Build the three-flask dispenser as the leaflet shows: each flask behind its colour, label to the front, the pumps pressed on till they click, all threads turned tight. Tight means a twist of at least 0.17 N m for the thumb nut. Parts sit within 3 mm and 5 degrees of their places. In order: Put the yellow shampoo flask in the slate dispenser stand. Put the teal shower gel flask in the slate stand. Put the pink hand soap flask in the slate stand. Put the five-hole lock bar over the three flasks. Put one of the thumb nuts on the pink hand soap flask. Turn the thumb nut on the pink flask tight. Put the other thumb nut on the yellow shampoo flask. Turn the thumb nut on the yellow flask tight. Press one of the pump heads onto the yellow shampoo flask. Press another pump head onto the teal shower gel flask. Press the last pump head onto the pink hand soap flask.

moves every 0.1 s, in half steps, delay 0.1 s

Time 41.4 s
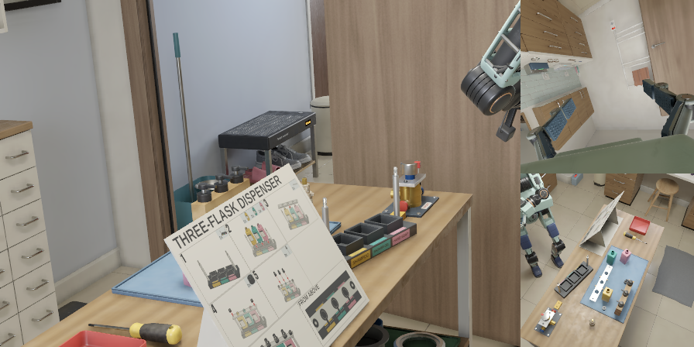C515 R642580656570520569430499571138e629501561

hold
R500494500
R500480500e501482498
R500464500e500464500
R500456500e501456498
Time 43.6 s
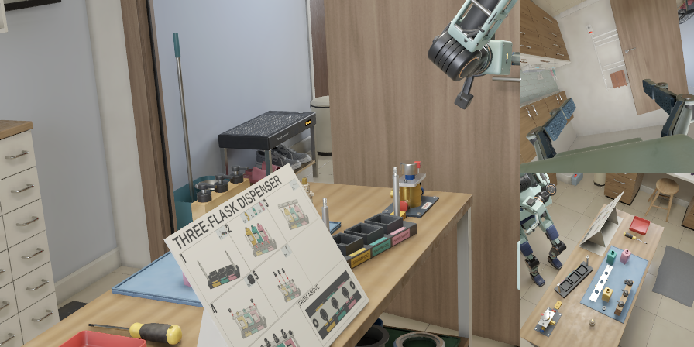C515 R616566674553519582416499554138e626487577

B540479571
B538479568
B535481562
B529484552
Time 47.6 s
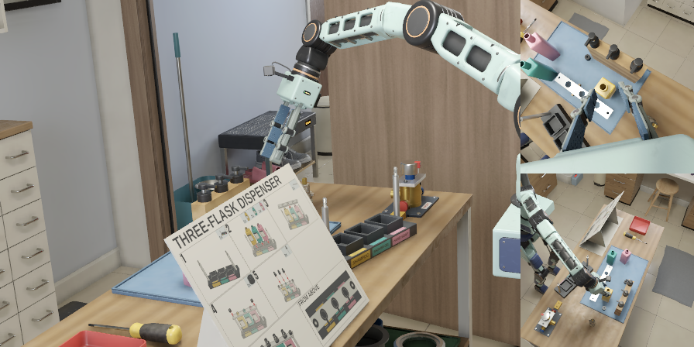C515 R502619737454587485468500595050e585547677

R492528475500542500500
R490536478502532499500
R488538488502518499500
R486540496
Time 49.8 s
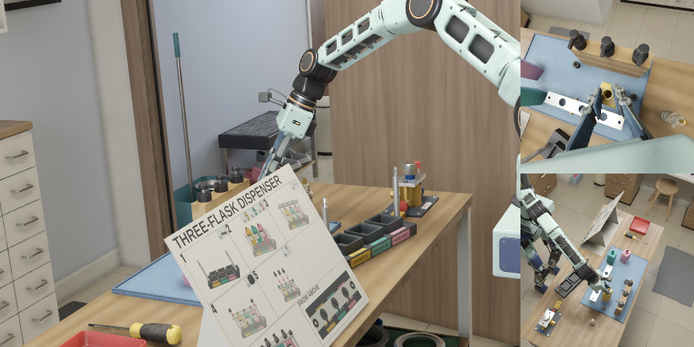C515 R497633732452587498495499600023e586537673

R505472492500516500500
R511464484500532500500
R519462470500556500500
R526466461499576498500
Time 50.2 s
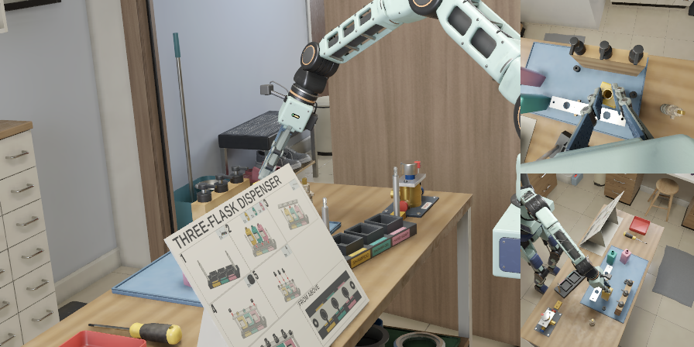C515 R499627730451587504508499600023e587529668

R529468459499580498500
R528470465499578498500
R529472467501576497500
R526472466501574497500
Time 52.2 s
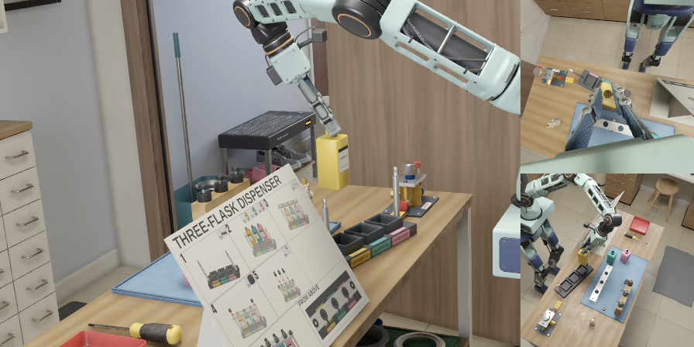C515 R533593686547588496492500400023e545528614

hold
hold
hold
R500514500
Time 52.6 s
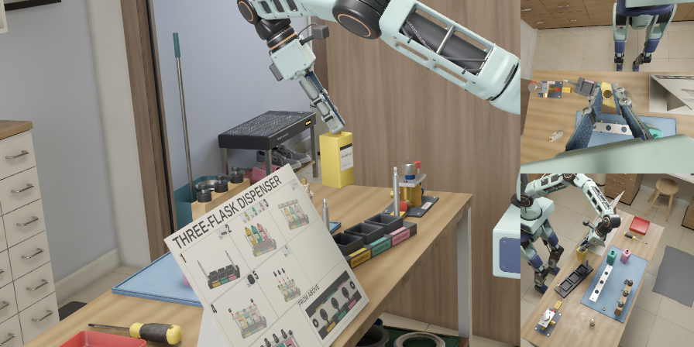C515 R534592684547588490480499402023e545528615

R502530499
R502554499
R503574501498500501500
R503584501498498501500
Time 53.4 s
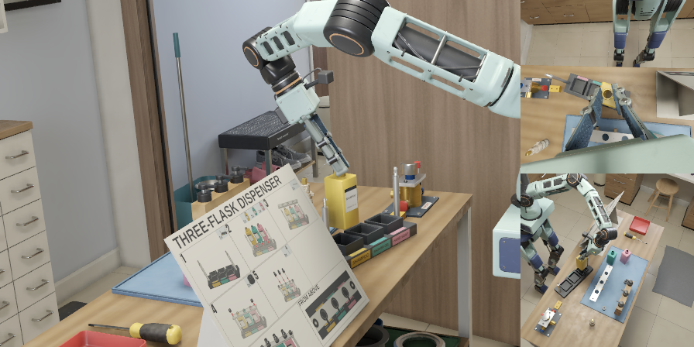C515 R535615684548587489481498402023e541536615

hold
hold
hold
R499506498498500501500
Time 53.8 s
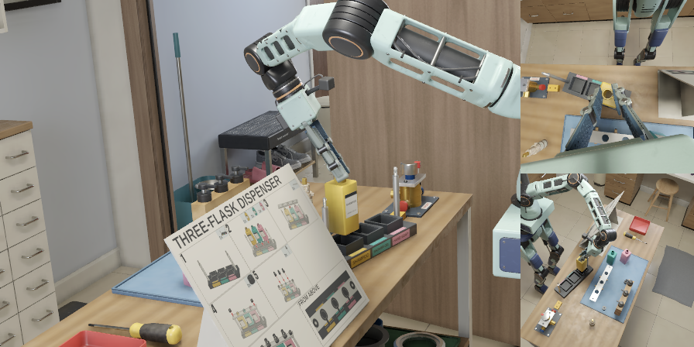C515 R536617684547588489481498402023e540536615

R499512498
R498520501501498502500
R498524501501498502500
R499526498
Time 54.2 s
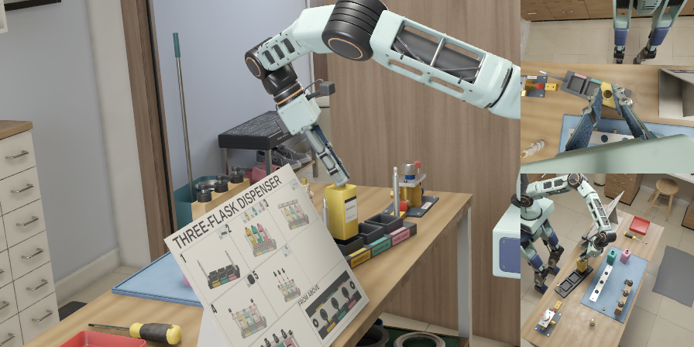C515 R535621684546588490482498402023e540537615

R500526500
R500522500
R500520500e493514500
R500516500
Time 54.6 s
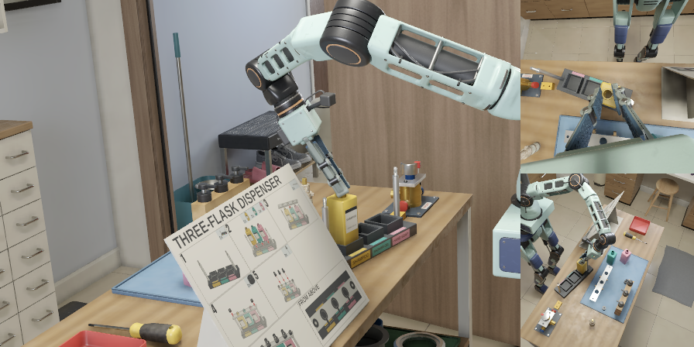C515 R535626684546588490482498402023e539539616

R500510500
R500504500
hold
hold
R500502500498500501519
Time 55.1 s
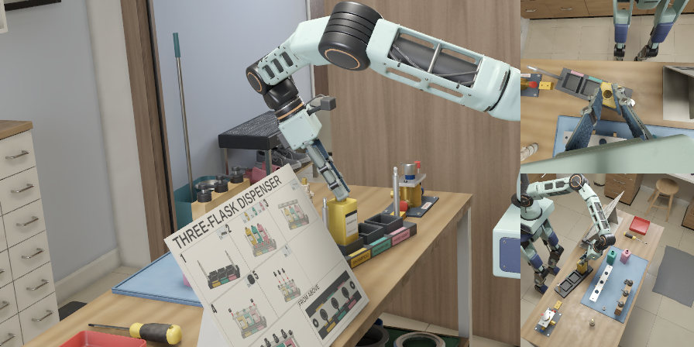C515 R535628684546588490482498402023e538541615

hold
R500502500500500500500
hold
hold
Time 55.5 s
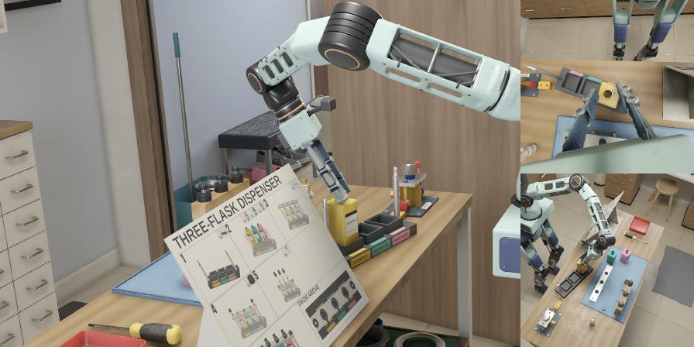C515 R535628684546588489482498402042e538541616

hold
R498494501
R494484501
R489474502500494500500
R481464500500484500500
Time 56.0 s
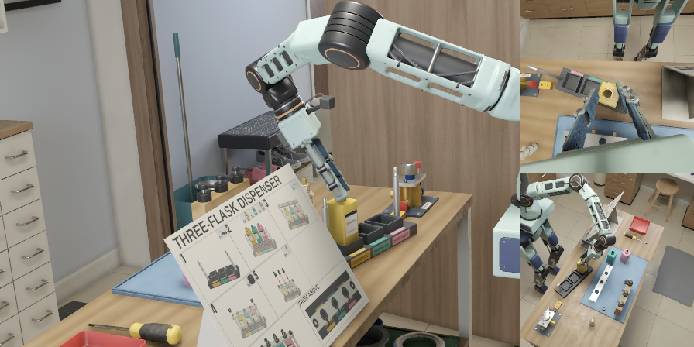C515 R535626684546588490482498402042e538540616

R471464494500464500500
R465476488500442500500
R459486482500424500500
R457490482501414502500
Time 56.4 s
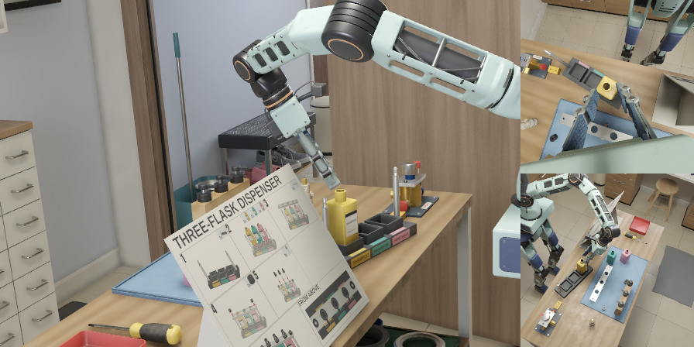C515 R529620683547588502509498400042e540536609

R457490482501410502500
R458490480502410499500
R456492480502410499500
R455492478501412502500e551444453
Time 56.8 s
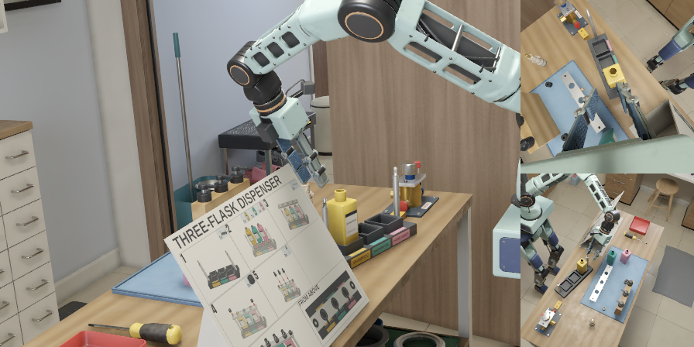C515 R520618679535588532569498428042e546525592

R456492480499412503500
R456492480500410500500
R455494478500410500500
R455494478498412501500
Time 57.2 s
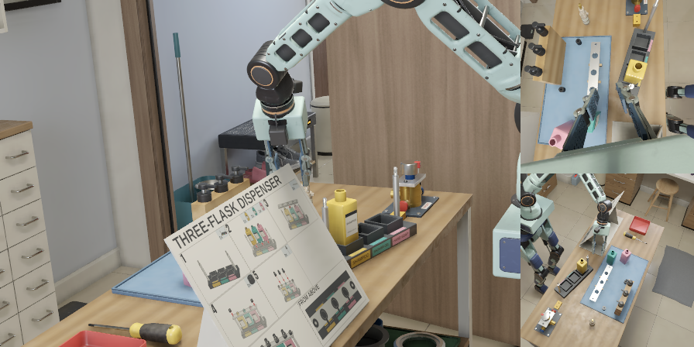C515 R510616674506588547599499489042e558512586

R457496479498414501500
R460502479498414501500
R462508478498416501500
R465512481498422501500e537482587
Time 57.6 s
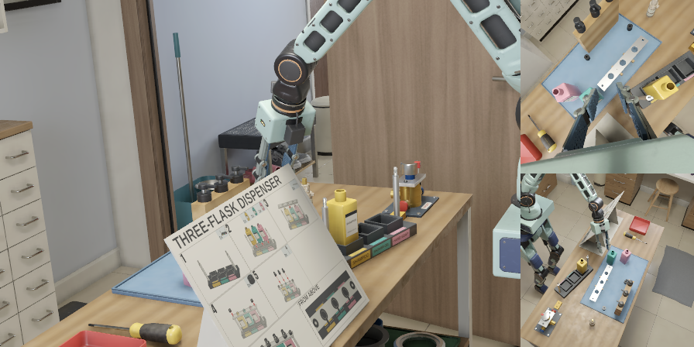C515 R500616669476588540585499553042e572501597

R467514483498428501500e529494585
R468518482498430501500e523502591
R470516485497430502500e522510596
R476514486497440502500
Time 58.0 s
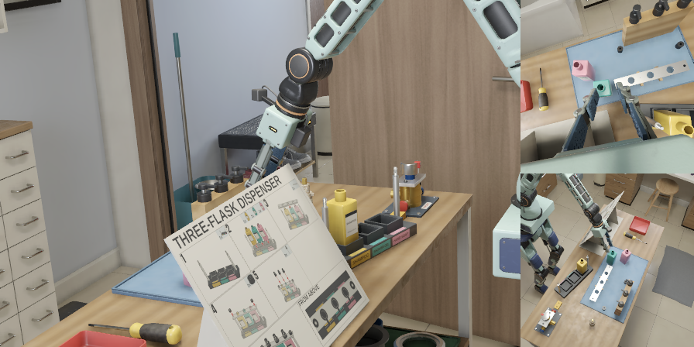C515 R493619665458588521543499590042e578499615

R481510491497456502500
R489504493498474501500
R496502498498490501500
hold
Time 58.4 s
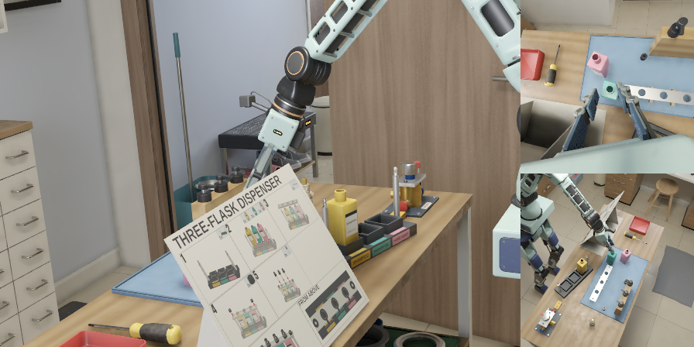C515 R489621663453588505510500599042e581501629

hold
hold
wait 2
R502502499
hold
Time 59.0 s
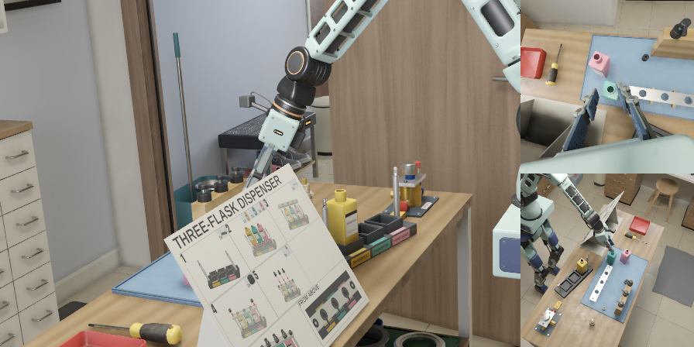C515 R489621663452588504509500600042e581501630

hold
R500502500500500500508
R499508503499504498500
R499516505499508498500
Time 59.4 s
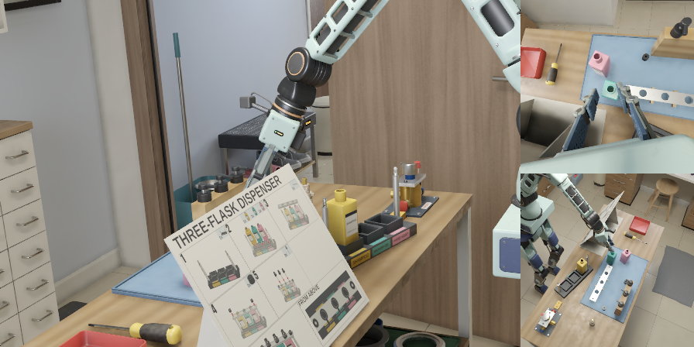C515 R489621662453588504510500600044e581502630

R496528505502512499500
R494536506502514499500
R489536504
R489534504
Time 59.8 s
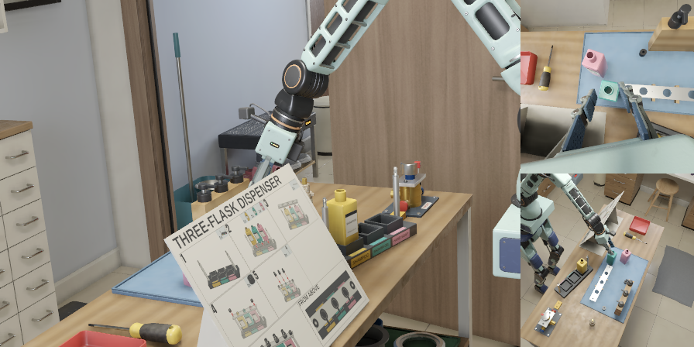C515 R488628664454589508518500598050e576504629

R489526502
R493516500
R496508500
hold
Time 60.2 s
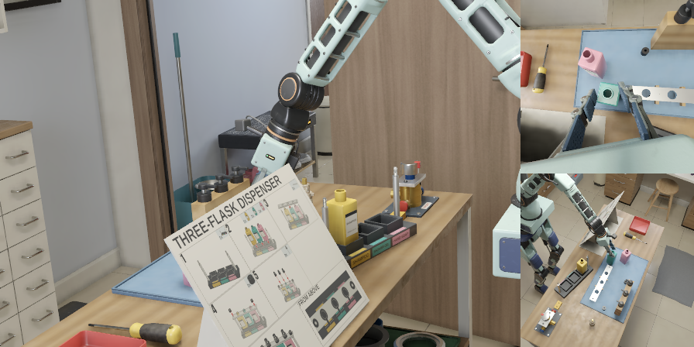C515 R486633664454589509518500598050e573507632

hold
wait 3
R500498500
hold
hold
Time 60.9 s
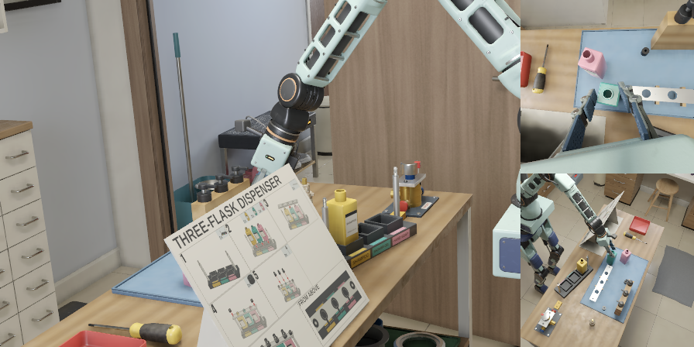C515 R486633664454588509518500598050e572507632

hold
R501500502500502500460
R501500502500502500460
R500500500500500500460
R499500498500498500460
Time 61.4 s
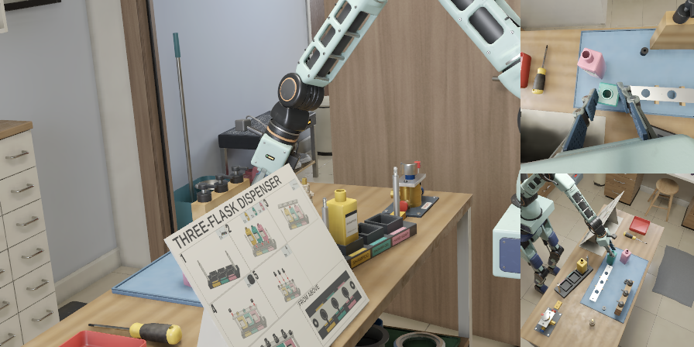C515 R486633664454588509519500598039e572507632

R500500500500500500468
R500500500
hold
hold
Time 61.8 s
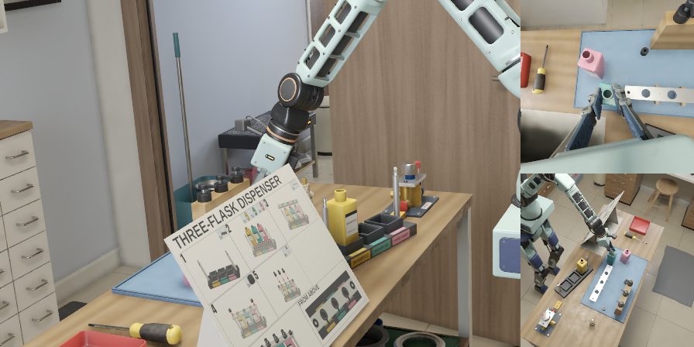C515 R486633664454588509519500598023e572507632

R500496500
R500488500
R506472503
R519450509
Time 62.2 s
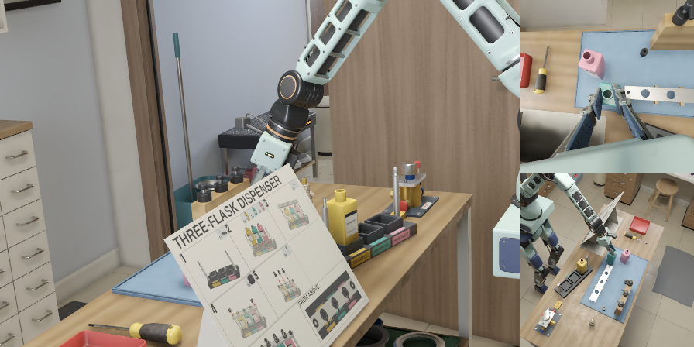C515 R486631664454588509519500598023e573507631

R539428519500502500500
R557412529500504500500
R568402537500506500500
R574398540499506498500
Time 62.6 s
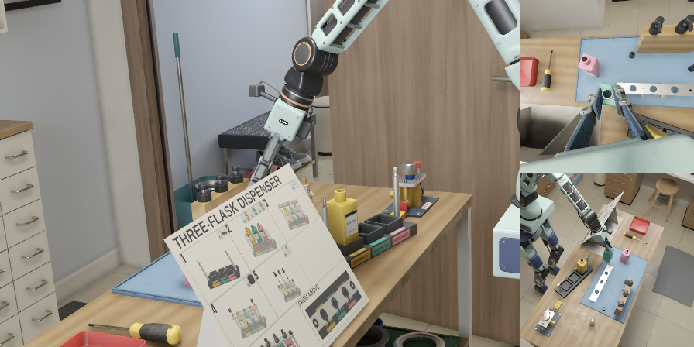C515 R495614669454588510521500598023e583499626

R577398540499504498500
R578404542499504498500
R584424543499506498500
R597446550500506500500
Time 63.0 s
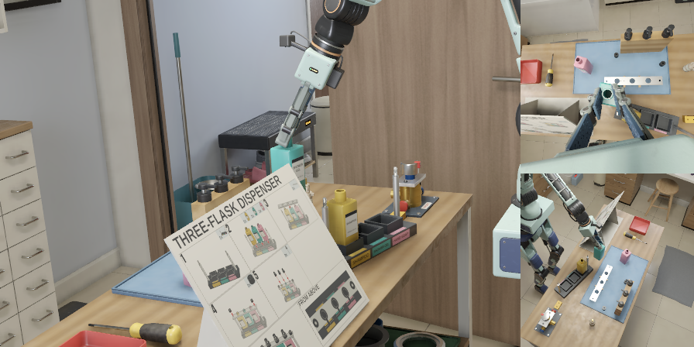C515 R512593678454588512525500597023e600491618

R607472555500506500500
R613490558500506500500
R611506558499506498500
R597520550499506498500
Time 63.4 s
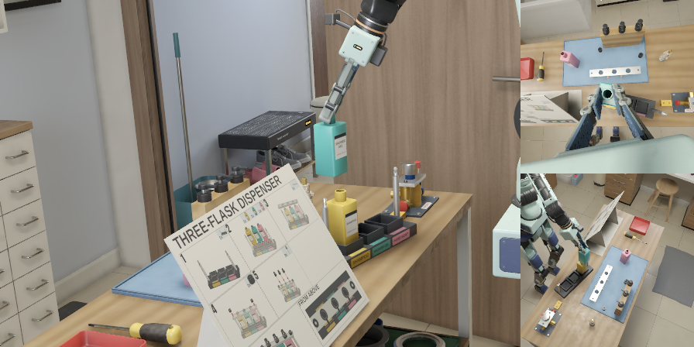C515 R536587690454588514529500596023e610489613

R571546537
R540574521502504499500
R517596509502506499500
R504602502500506500500
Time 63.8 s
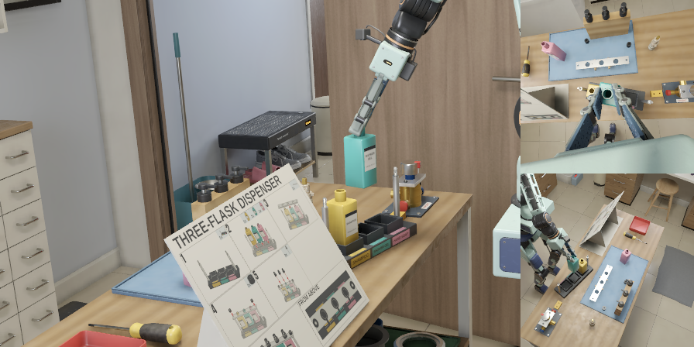C515 R549600697455588515532500595023e610489618

R500588500500504500500
R500562500
R502534499
R501512497500502500500
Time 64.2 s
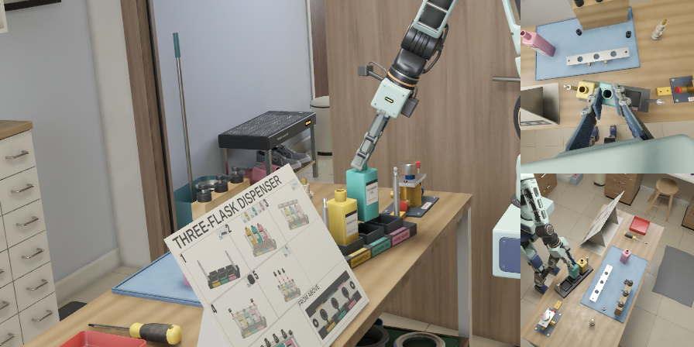C515 R549617697455588516534500594023e605493628

R499502498
hold
hold
R499504503500498500500
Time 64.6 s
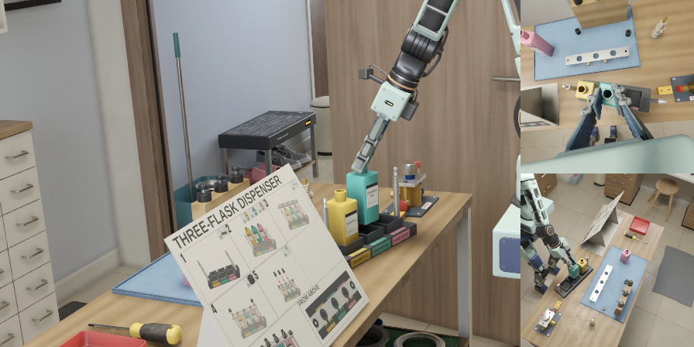C515 R549617697456588516535500594023e605493629

R499512503502498499500
R499520503502498499500
R499524503503498501500
R499526503
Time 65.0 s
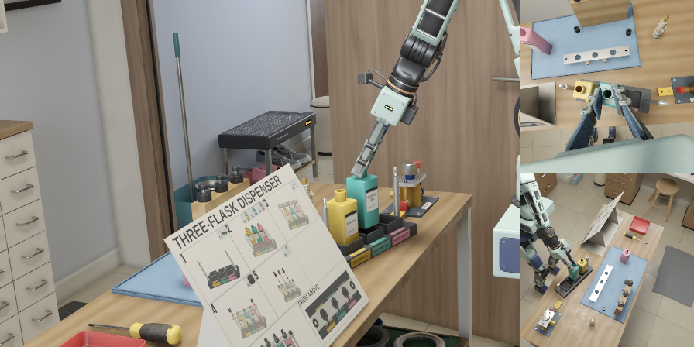C515 R549621698456588517534499594023e605494631

R500526500500500500500
R499524498
R501520502
R501514502
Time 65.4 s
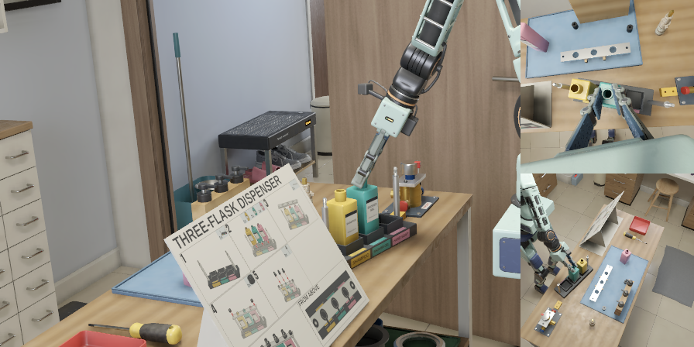C515 R549626698456588517533499594023e604496635

R501510502
hold
hold
R500502500500500500519
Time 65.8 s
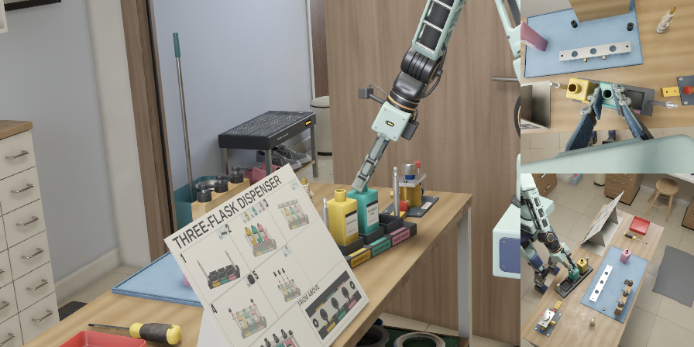C515 R549628698455588516534499594023e604497638

hold
hold
hold
hold
